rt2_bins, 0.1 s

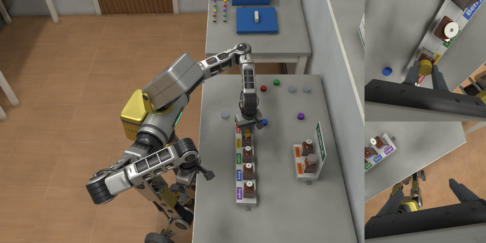R 281 -291 326, 0 0 -100, 0 -100 0, 110. L 371 166 113, 0 0 -100, -81 -59 0, 31. Base. Camera 588 -893 1469, -30 58 -76, 92 37 -8

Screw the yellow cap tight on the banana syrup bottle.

0 128 128 128 128 128 128 0 128 128 128 127 130 129 149 128 128 128
